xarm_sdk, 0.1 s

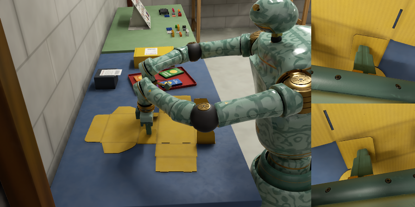R 623 -79 32, 0 12 -99, 2 99 12, 0. L 624 68 32, -1 -12 -99, 1 99 -12, 0. Base. Camera 523 1128 768, 5 -87 -50, -100 -4 -5
right.set_servo_cartesian([622.8, -79.3, 32.0, 173.0, 0.0, 179.0])
right.set_gripper_position(0)
left.set_servo_cartesian([623.5, 68.1, 31.6, -173.2, -0.5, 179.5])
left.set_gripper_position(0)
base.move(0.0, 0.0, 0.0)

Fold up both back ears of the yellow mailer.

right.set_servo_cartesian([622.2, -77.1, 22.5, 171.9, 0.1, 179.0])
left.set_servo_cartesian([622.6, 66.5, 22.0, -172.1, -0.3, 179.5])
left.set_gripper_position(3)
